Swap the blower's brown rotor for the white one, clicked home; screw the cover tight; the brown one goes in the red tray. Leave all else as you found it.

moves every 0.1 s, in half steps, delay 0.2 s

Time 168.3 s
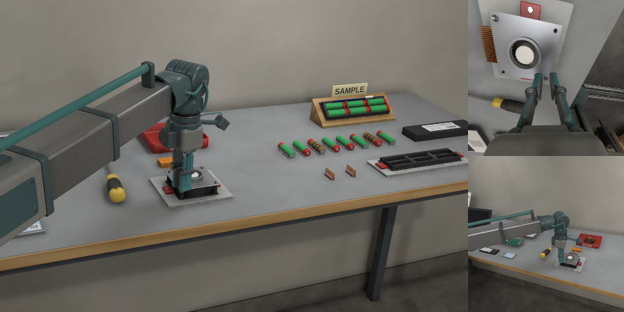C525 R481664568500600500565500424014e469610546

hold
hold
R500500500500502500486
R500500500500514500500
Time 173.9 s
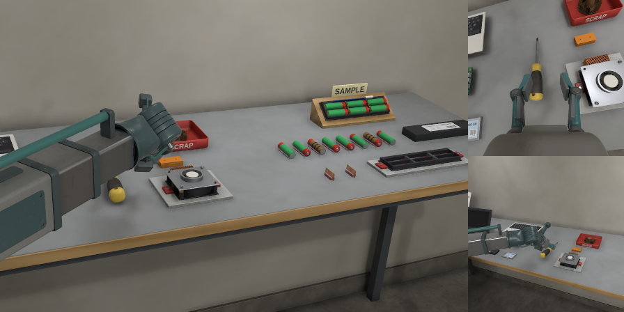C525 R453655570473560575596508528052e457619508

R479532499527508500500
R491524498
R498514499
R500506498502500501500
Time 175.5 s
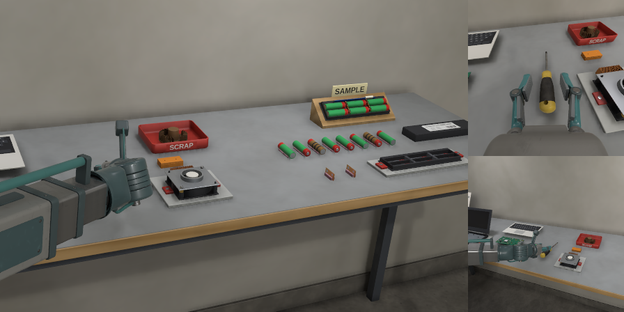C525 R446662570475537590596500527052e448637498

R500544500
R500532500
R500524500
hold
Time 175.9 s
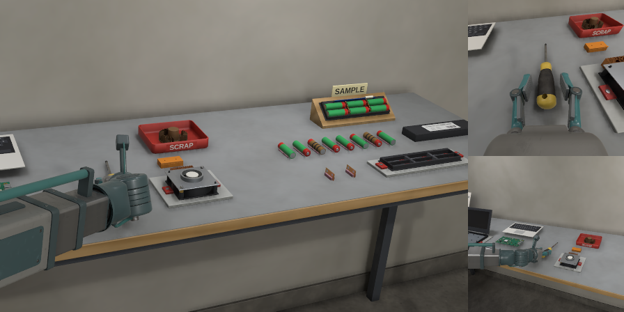C525 R446669570475537590596500527052e448643498

hold
hold
hold
R500500500500500500460
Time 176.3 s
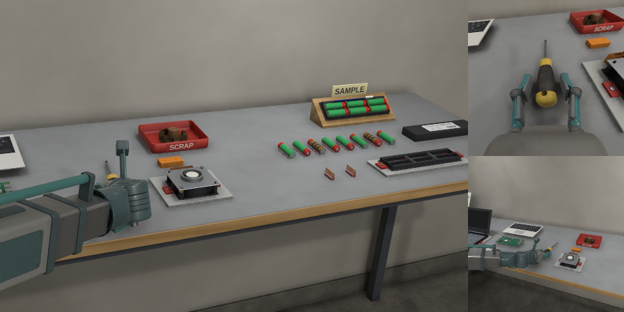C525 R446672570475537590596500527052e448646498

R500500500500500500460
R500500500500500500460
R500500500500500500460
R500500500500500500460
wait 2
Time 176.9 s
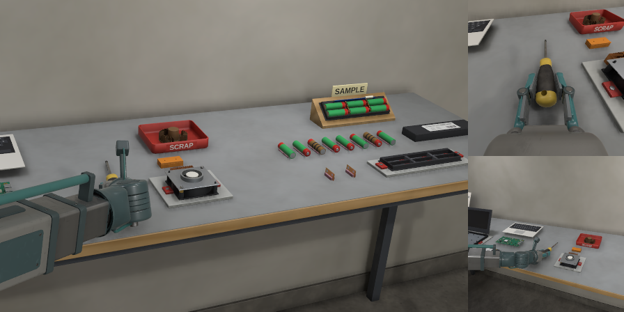C525 R446672570475537590596500527033e448646498

hold
R500496500
R500486500e500488498
R500470500e498470499
R500452498e498452499
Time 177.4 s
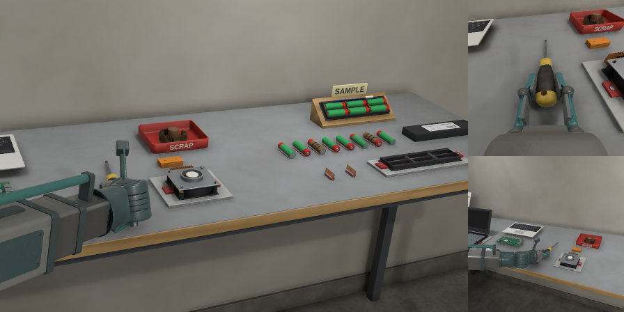C525 R446672570475537590596500527033e448646498

R500436498e498438499
R500430500e498432499
R500428500e500432498
R500434500e500436500
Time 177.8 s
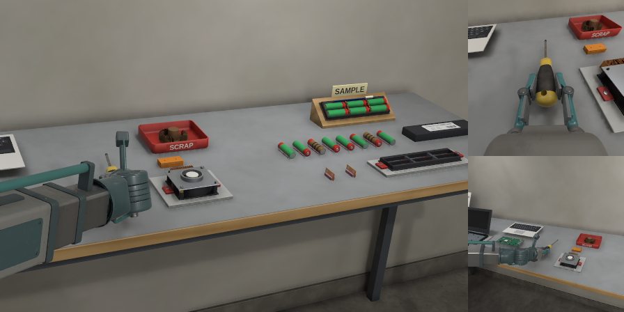C525 R446666570475537589596500527033e448640498

R500440500e500442498
R500442500e500442500
R500440500e500440500
R500438500e498438500
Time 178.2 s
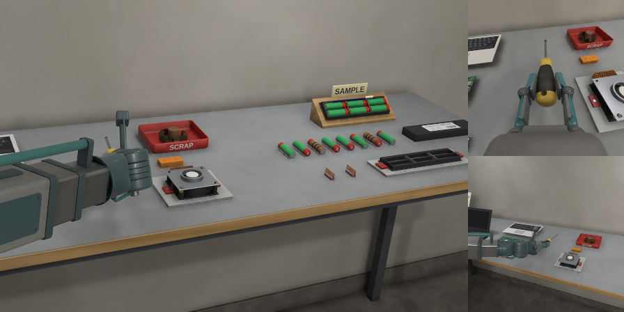C525 R446655570475537589596500527033e448629498

R500440500e498440500
R500452500e500450500
R500468500
hold
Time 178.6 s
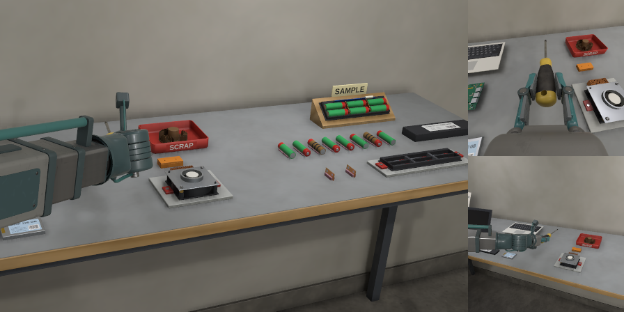C525 R446646570475537589596500527033e448620498

hold
hold
R510496500501496489500
R523494501504490476500
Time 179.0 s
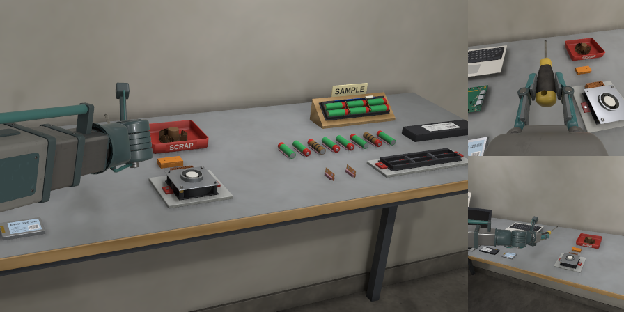C525 R446642570475537589596500527033e448616498

R548490503508476451500
R570484507513464427500
R592474512517448401500
R608464519521436384500
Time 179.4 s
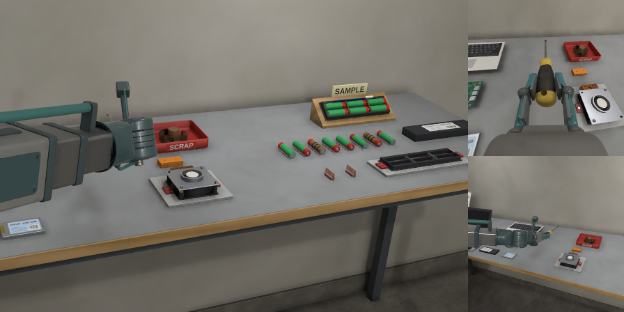C525 R449641570475538589594490531033e450615499

R609452524522426373500
R605444532523420371500
R594436537524414372500
R580432542523410375500
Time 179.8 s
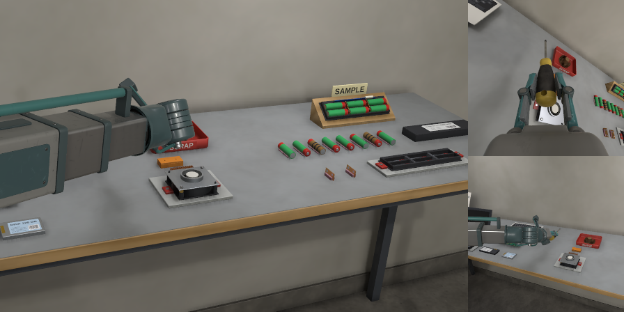C525 R464637573471545585561440552033e465608504

R567430545523404379500
R553432547522400381500
R541436548522394387500
R528440547519390392500
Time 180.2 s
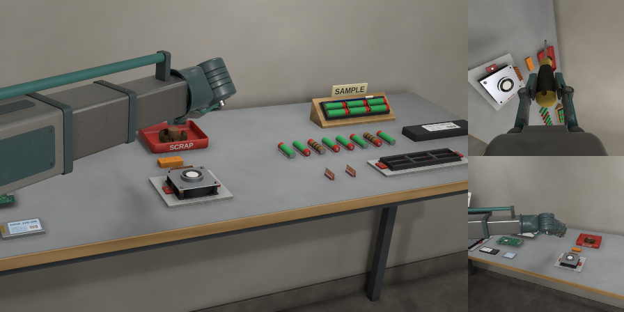C525 R477627579468556576484418554033e480594516

R519448545518384397500
R510456541517378401500
R504466534515372410500
R501474529512368417500
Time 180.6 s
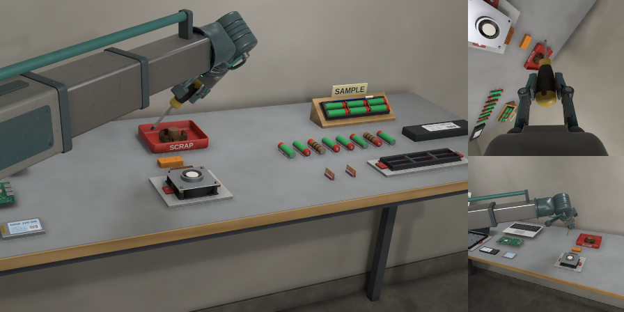C525 R482618586465570563419444517033e487580530

R503482522510364423500
R506490515507360430500
R512498507505356439500
R521504503502352448500
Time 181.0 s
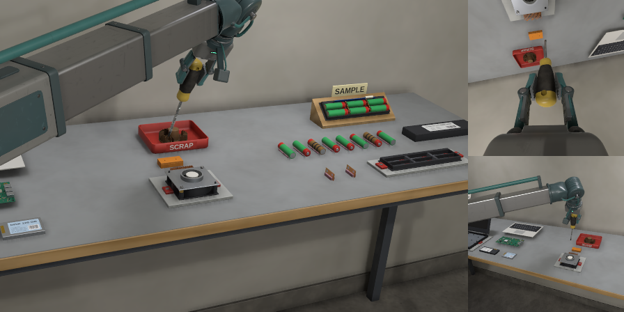C525 R483613591464583543413487452033e489569546

R531512501498350459500
R539522501495350470500
R541538506490358484500
R536548512488374493500
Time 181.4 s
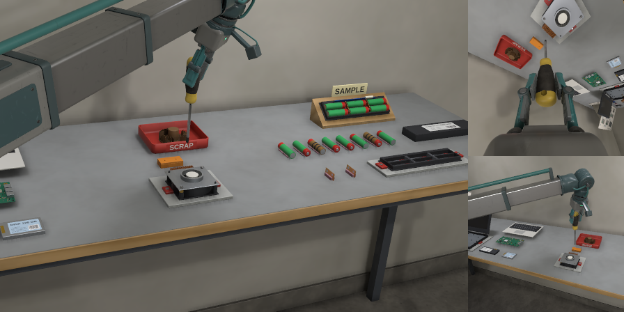C525 R485613592468593518471508405033e490564561

R524548515487404499500
R516540513490436502500
R508524508495464503500
hold
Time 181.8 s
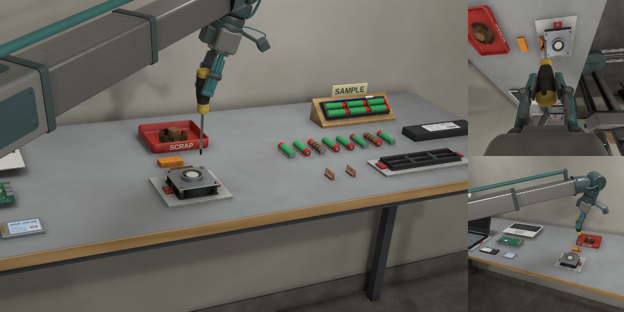C525 R491620593472596491539502408033e494568577

hold
hold
hold
hold
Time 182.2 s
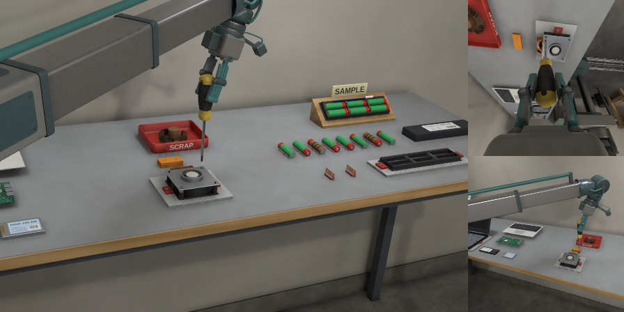C525 R492623594473595484553501415033e495571581

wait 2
R501502498498506500500
R503504497498512499500
R503510497498516499500
R502516500500518498500
R500520500500520500500
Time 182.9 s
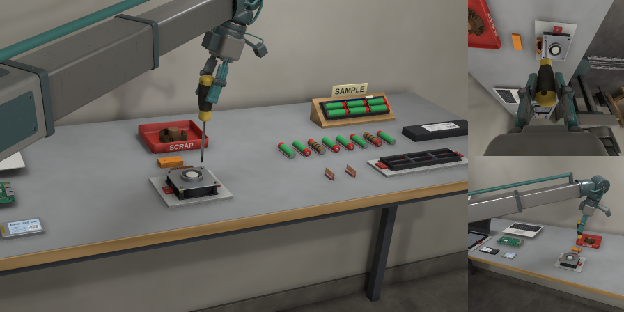C525 R492623594472595484550500414033e495572581

R500520500500526500500
R500516498500556500500
R500512498500592500500
R501510496500620498500
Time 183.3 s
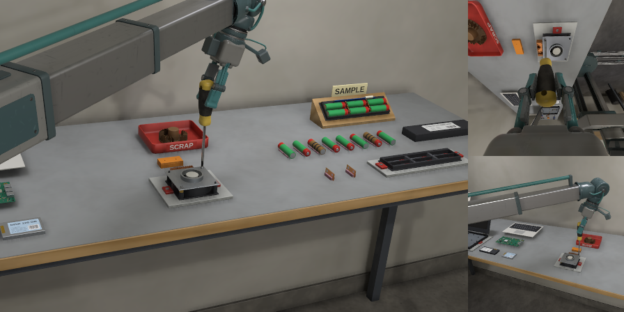C525 R492626594471595488540500408033e496574580

R499510496500636498500
R499510496498642499500
R497510497500644498500
R497510497500646500500
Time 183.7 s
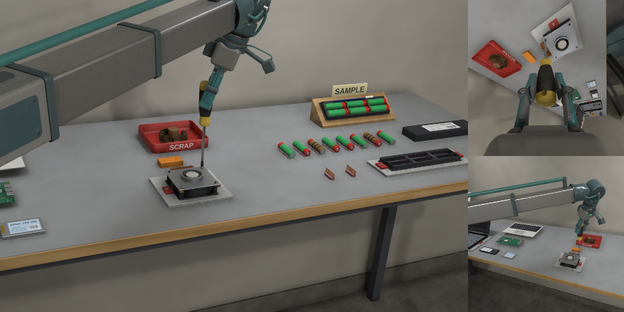C525 R492626593470595506481500402033e497575570

R498510499500646500500
R498510499500646500500
R496510501500644500500
R496510501500644500500
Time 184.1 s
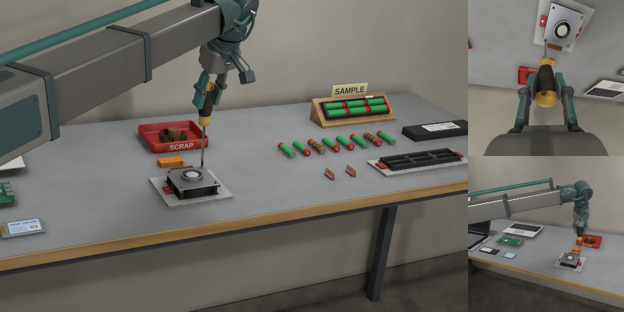C525 R492626592483595526418501443033e490575558

R496510501500644498500
R497510503500644498500
R499510502500644498500
R499510504500644500500
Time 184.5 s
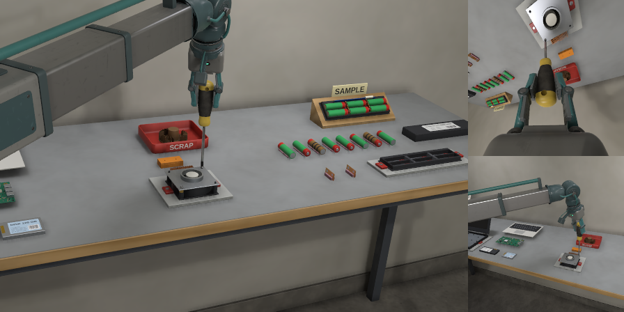C525 R491626592505595531401500515033e478575553

R499510504500642500500
R499508504500626498500
R499508504500608498500
R501508504500592498500
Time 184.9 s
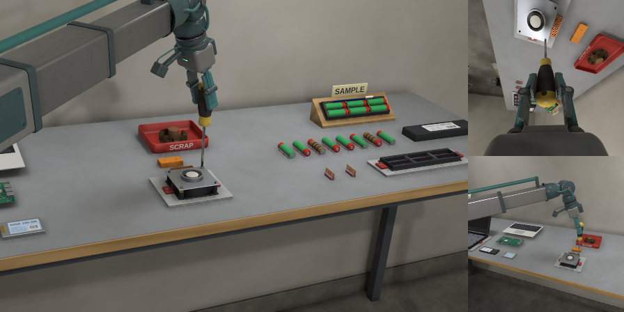C525 R491626593524595519438500578033e467575558

R500508502500586500500
R500508502500582500500
R500508502498582500500
R501508504498580500500
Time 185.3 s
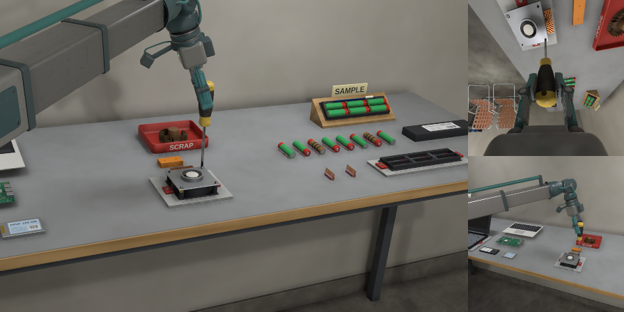C525 R490626593531595507478500598033e463575567

R503508503498580500500
R503508503500580500500
R502508501500582500500
R502508501500582498500
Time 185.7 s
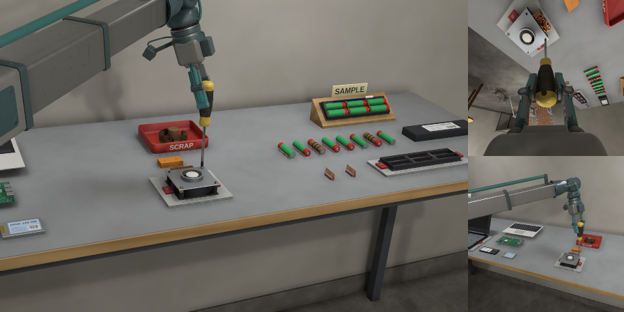C525 R491626594530595492524501597033e463575575

R502508501500582498500
R502508501500582498500
R502508501500580500500
R502508501500566500500
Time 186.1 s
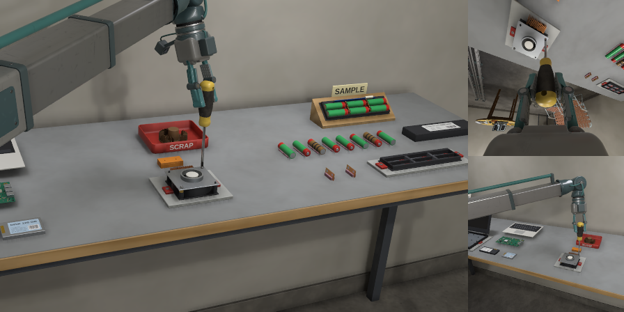C525 R491626594525595480562500579033e466575582

R502508501500552500500
R502508501500538500500
R502508501500534500500
R502508501500530500500
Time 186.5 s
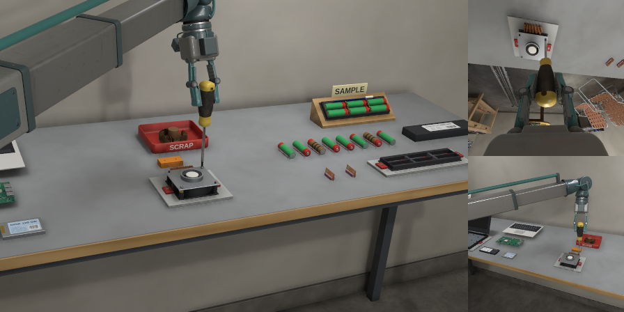C525 R491626594517595473584500555033e471575586

R502508501500530500500
R502508501500530498500
R500508502500530498500
R500508502500530498500
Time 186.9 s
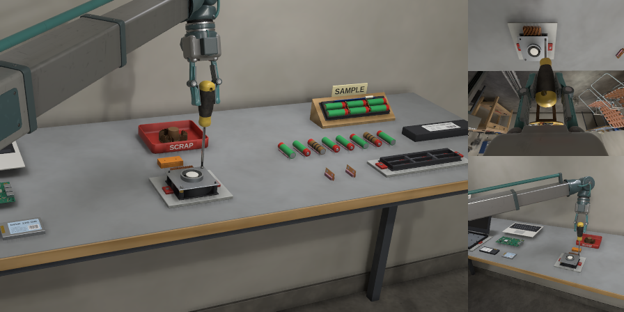C525 R491626594513595471591501542033e474575588

R502508500500530498500
R502508500500530500500
R502508500500530500500
R502508500500530500500
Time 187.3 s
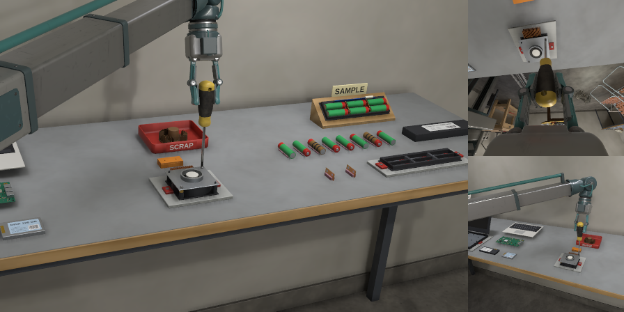C525 R491626594509595469596500529033e476575589

R500500502500498500500
hold
hold
hold
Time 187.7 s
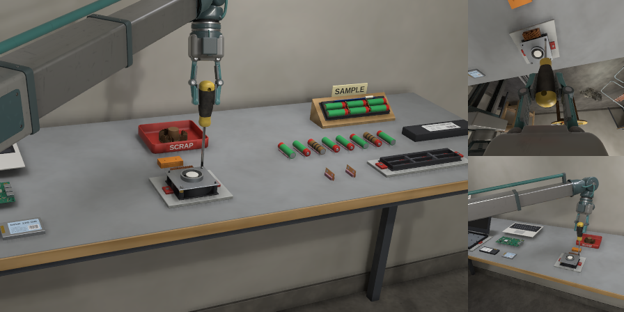C525 R491626594506595469598501520033e478575590

hold
hold
R500496500
R500490500
R500480500500498500500
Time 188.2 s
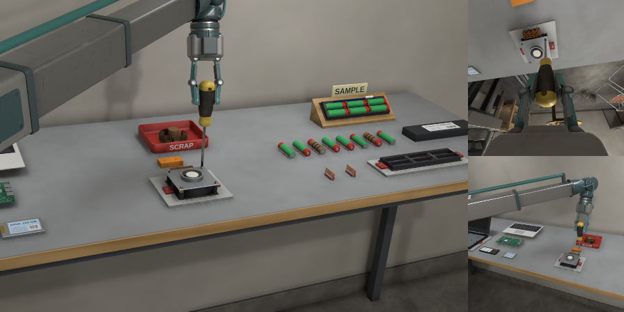C525 R491626594507595469597501525033e477575590

R500476498502484500500
R497474497502462500500
R493478489502424500500
R489480482500388500500
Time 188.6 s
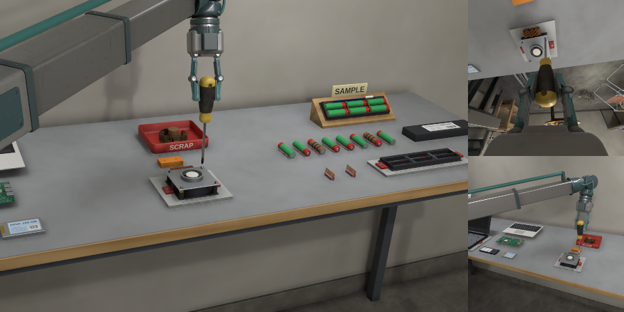C525 R491624594508595470596501528033e477573589

R487486474500362500500
R486492468500348498500
R485496465500342498500
R486498462500340498500
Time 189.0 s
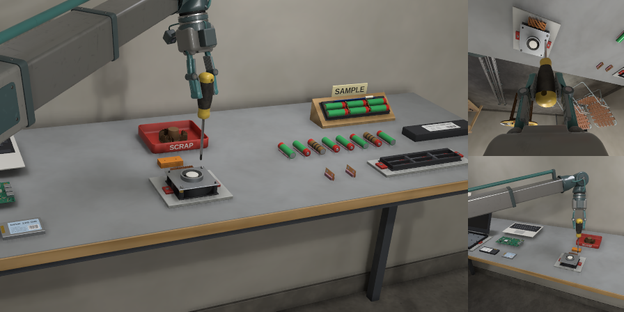C525 R490621592523595480566500575033e469570582

R486498462500338498500
R489500464500338498500
R489500464500340498500
R489500466500344500500
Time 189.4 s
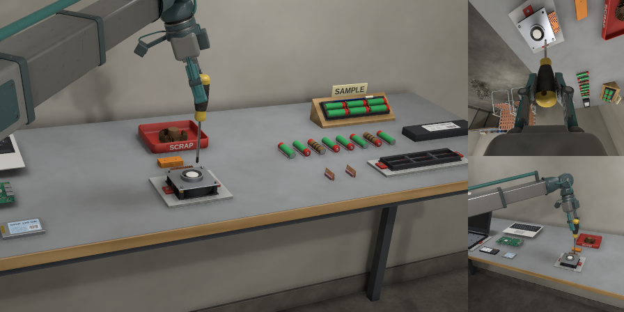C525 R488621586531595504487500599033e461570564

R489498466500346500500
R492498467500346500500
R494498467500344498500
R494498467501342498500
